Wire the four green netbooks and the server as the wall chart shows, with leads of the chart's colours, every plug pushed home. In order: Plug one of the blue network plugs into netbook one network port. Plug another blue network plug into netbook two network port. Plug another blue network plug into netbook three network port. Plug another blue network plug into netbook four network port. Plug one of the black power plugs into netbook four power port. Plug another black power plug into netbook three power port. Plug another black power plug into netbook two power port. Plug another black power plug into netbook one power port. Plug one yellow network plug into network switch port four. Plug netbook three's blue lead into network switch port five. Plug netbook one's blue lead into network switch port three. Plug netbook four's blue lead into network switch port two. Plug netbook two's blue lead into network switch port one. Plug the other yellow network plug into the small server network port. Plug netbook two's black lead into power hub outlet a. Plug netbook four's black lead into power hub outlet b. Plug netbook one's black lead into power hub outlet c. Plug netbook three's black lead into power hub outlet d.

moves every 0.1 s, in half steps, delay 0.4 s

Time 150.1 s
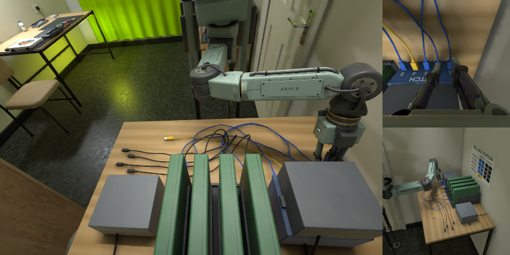C548 R583626318498597474599500489021e503585371

R383486552504534501500e407494555
R380496551504532499500e406478572
R380500551504532499500e410470583
R376502552504534501500e415482586
R380500551504534499500e421500584
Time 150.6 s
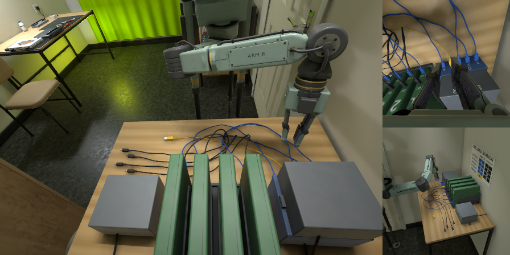C548 R558610332492597477594499465021e483572382

R380502551504534499500e426508586
R378500552504532499500e431512591
R378500552504532499500e441490607
R378500552504534499500e451478616
R381502549504534499500e459490609
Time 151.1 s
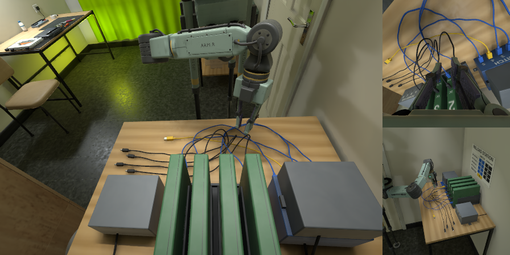C548 R528609345487597481580499440021e460569403

R383504548504534499500
R383512542504540499500
R388518536502544499500
R403528524501546497500e485514562
R430530513501542497500
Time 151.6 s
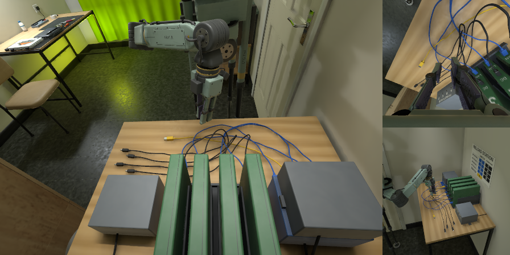C548 R496609359485598488558499419021e445568430

R453526505502534499500
R469518502502522499500
R481510500500514500500
R487506500500510500500
hold
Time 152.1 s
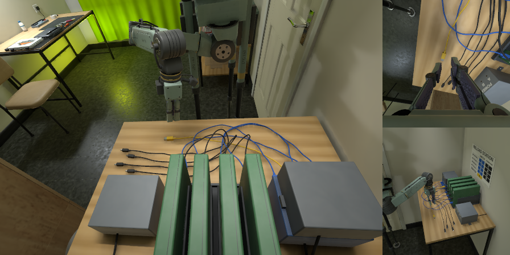C548 R470615367484599495524499403021e440573448

hold
hold
R502516499500502500500
R502534499500506500500
R501552497500510500500
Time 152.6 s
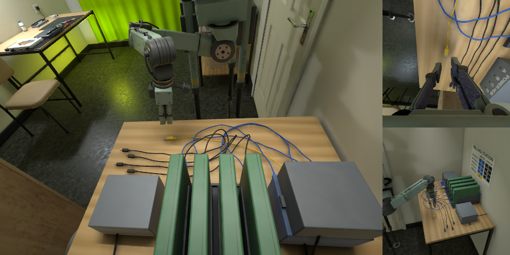C548 R465617367484599498511500401021e439574450

R501562497500512500500e495522497
R501570497500512500500e495522497
R502572499500512500500
R502562499498508501500
R500552500498504501500
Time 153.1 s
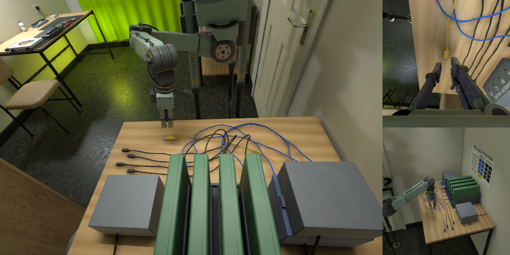C548 R465624367484599499507500400021e438577449

R500540500
R500526500
R500516500
R500510500
hold
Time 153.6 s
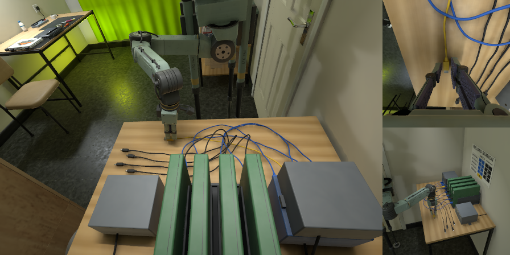C548 R466641367484599500499500400021e437584448

hold
hold
R498500501500500500479
hold
hold
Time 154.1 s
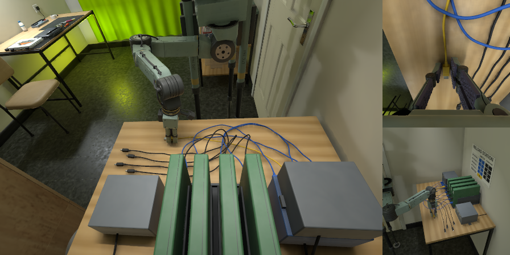C548 R466645367484599500498500400021e437586448

hold
hold
hold
hold
hold
R503490501
